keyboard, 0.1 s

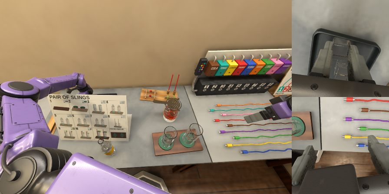R 472 418 235, -7 97 25, 97 0 26, 94. L -419 682 523, 0 100 0, -14 0 99, 29. Base. Head 20 51. Camera 1537, 0 78 63, 100 0 0

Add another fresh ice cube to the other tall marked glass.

L> x29
